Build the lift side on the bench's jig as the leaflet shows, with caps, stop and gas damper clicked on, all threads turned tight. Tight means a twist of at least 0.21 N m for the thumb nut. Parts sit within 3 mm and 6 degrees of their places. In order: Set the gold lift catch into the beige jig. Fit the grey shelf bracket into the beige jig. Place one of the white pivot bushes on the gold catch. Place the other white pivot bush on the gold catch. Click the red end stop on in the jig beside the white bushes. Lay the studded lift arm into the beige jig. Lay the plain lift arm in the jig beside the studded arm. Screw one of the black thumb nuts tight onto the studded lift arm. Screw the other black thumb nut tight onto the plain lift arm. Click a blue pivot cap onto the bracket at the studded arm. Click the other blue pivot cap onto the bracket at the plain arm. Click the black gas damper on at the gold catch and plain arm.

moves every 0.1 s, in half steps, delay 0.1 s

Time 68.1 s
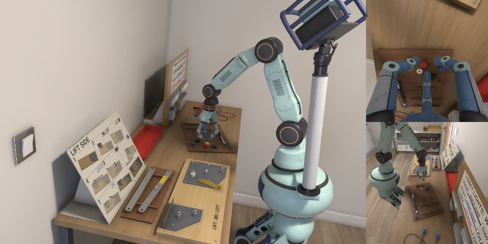C522 R547675633500600499409500542034t500475647i521513646m479512646e597552597

R517538567502506498500
R511542545
R505540525502502500500
R502534511
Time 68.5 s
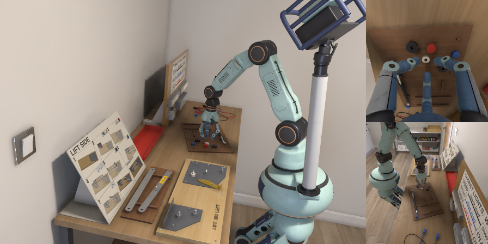C522 R550682648500600500411501546034t500475647i521513646m479512646e593556607

R501522504
R500512500
hold
hold
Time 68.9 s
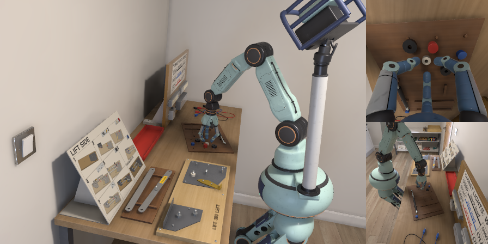C522 R551687650500600500411500546034t500475647i521513646m479512646e591559609

hold
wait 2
R500502500
R502504498
R502508498
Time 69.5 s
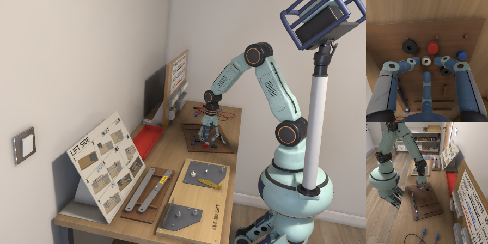C522 R551688650500600500411500546034t500475647i521513646m479512646e590559609

R500510500
R500510500
R500510500
R500510500
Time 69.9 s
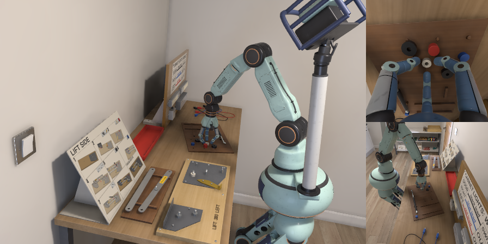C522 R551690649500600500411500546034t500475647i521513646m479512646e590560610

R500510500
R500510500
R500512500
R500512500
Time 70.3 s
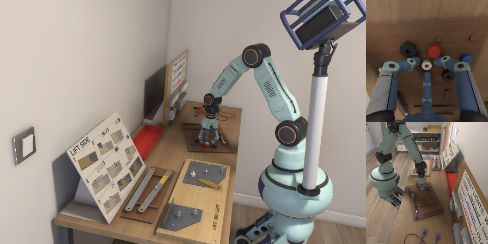C522 R551692649500600500411500546034t500475647i521513646m479512646e589561611

R500500500
hold
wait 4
Rt500503500i499499500m501499500
Rt500509500i493495500m507496500
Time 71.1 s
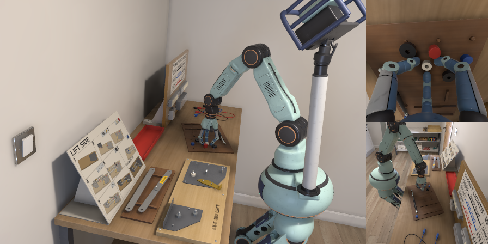C522 R551692649500600500411500546034t500475647i521513646m479512646e588561611

Rt500504499i496497499m504497499
Rt500508497i490494496m510494496
Rt500511495i486492493m514492493
hold
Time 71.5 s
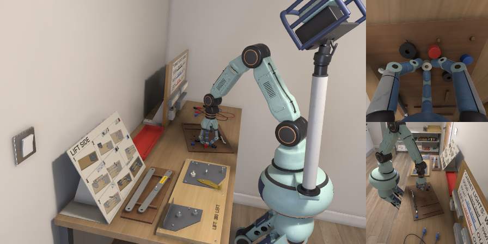C522 R551692649500600500411500546020t500482646i516509645m484509645e588561611

Ri490494495
hold
hold
R500492500
R500482500
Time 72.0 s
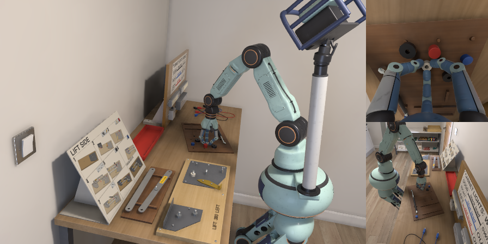C522 R551692649500600500411500546016t500484645i514508644m486508645e588561611

R500468498
R499458496
R499450485
R498448471
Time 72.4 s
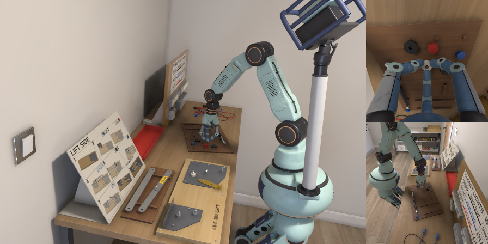C522 R551686649500600500411500546016t500484645i514507644m486508645e591558608

R496454448
R494464429
R491478413
R491490402i490496496
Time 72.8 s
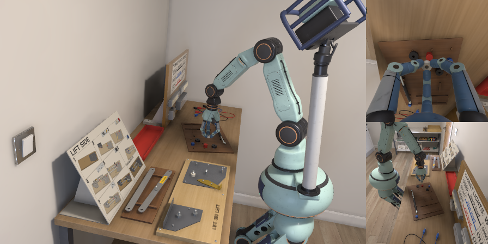C522 R550675636500600501411500546016t500484645i514507644m486508645e597552599

R492496398
R490500396
R490500396
R490500396
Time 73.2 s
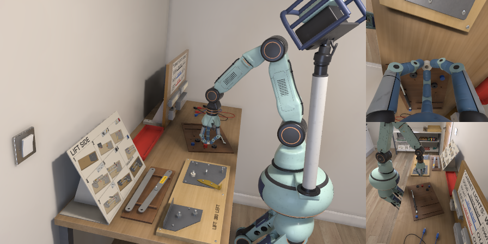C522 R548675614500600501411500546016t500484645i514508645m486508645e601548590

R490500394
R490502394
R490500394
R490502396i490494495m511493495
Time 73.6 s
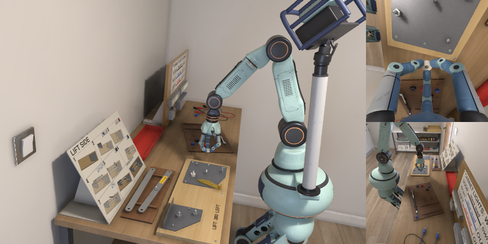C522 R546675592500600501411500546016t500484645i514508645m486508645e603547584

R490508398
R490514404
R493520423
R495524442
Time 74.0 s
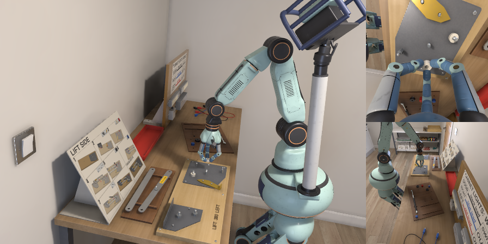C522 R544676571500600501411500546016t500484645i514508645m486508645e601548579

R496522467
R497516485
hold
R500502498
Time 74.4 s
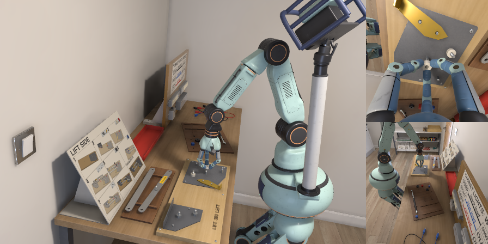C522 R544680564500600501411500546016t500484645i514508645m486508645e596550576

R500500500498500500500
R500500500
hold
hold
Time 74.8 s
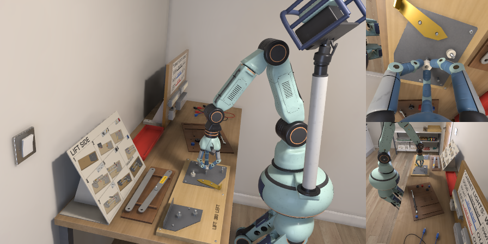C522 R544681564500600500411501546016t500484645i514508645m486508645e596550576

R500502500
R498504502
R498506502
R498510500
R500512500
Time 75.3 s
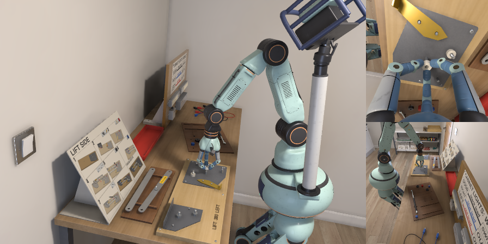C522 R543682564500600500411501546016t500484645i514508645m486508645e595550576

R500510500
R500510500
R500510500
R500510500
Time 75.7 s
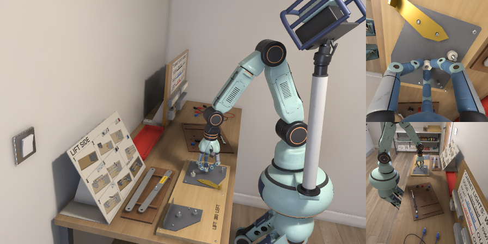C522 R543684564500600500411501546016t500484645i514508645m486508645e593551576

R500512500
R500512500
R500510500
R500510500
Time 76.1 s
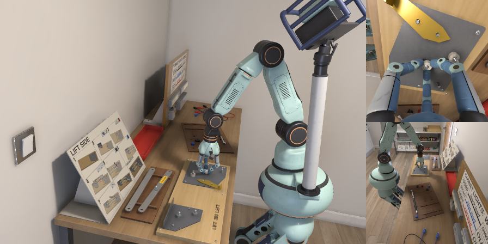C522 R543686564500600500411501546016t500484645i513508645m486508645e591552575

R500512500i490495495m512494493
R500512500
R500510500
R500508500
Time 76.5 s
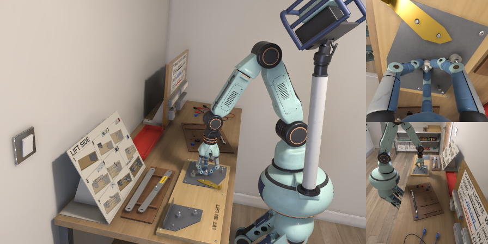C522 R543689564500600500411501546016t500484645i514508645m486508645e589553575

hold
hold
R500500500
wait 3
Rt500505498i494497497m507496497
Rt500501500i499499500m501499500
Rt500498500i501501500m499501500
Rt500496500i503502500m497502500
hold
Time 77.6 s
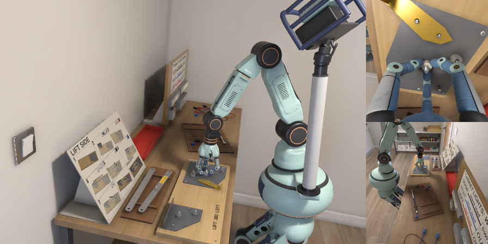C522 R543689564500600500411501546019t500482646i515509645m485509645e589553575

hold
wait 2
R500498500t500499500
R500490500
R500478500t500499500i501501500m499500500
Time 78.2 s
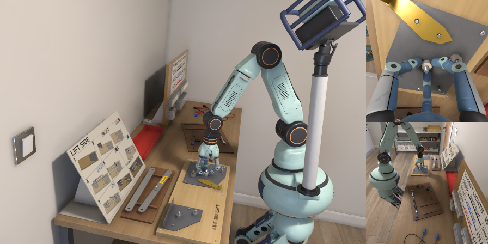C522 R544689564500600500411501546024t500479646i517510645m483510645e589553575

R499464504t500498501i502501501m498501501
R501454515500502500500t500498501i503501501
R502450533500504500500t500498501i502501501m498501501
R503456556500506500500t500497501i503502501m497502501
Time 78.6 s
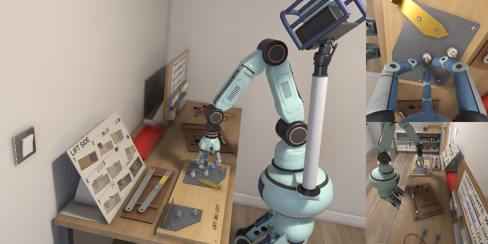C522 R544680566500600499412500547028t500478646i519511646m481511646e595550576

R504470580500508500500t500498500
R505484599500510500500
R507494609502510500500
R506498611502510498500
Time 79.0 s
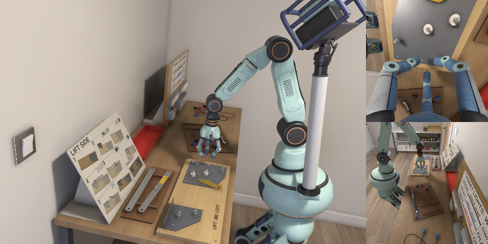C522 R545675584500600499415500552033t500476647i521512647m479512647e602547581

R506500611502512498500
R506500613502512500500
R508502616502510500500
R508504614502510498500
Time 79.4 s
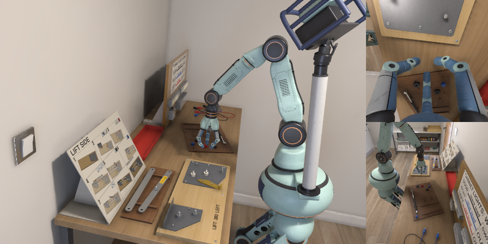C522 R546674609500600498419501559033t500475646i521512647m479512647e601548587

R507506609502512498500
R506514603502510498500
R506528591502508500500
R504538572504508501500
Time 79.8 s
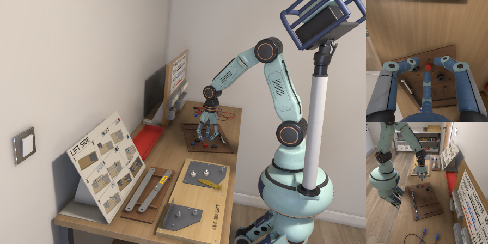C522 R547676631500600498424501565033t500475646i521512647m479512647e597551596

R502542549
R501538527502502500500
R500528510
R500516502
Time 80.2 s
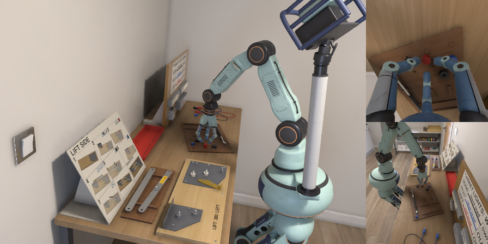C522 R548685641500600499426500567033t500475646i521512647m479512647e592556604

R500506500
hold
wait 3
R500506498
R500510498
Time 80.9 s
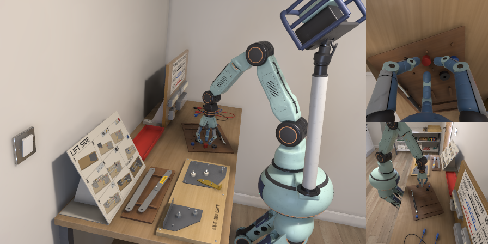C522 R548686641500600500426500567033t500475646i521512647m479512647e591557605

R500516498
R500518500
R500516500
R500512500
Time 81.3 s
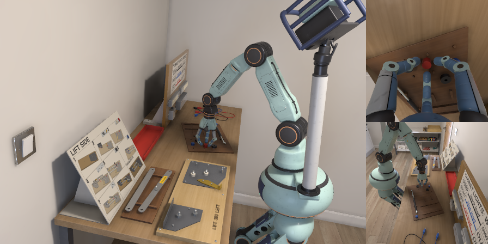C522 R548689641500600500426500567033t500475646i521512647m479512647e589558606

hold
hold
Rt500506500i495497500m506497500
Rt500502499i496498498m504498498
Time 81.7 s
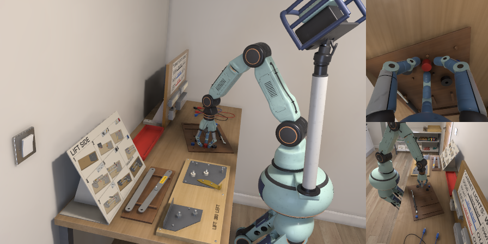C522 R548691641500600500426500567033t500475646i521512647m479512647e588559607

Rt500511496i486491493m515492493
Rt500504500i496497500m504497500
Rt500502501i499500502m501499502
Rt500505498i493497497m506496497
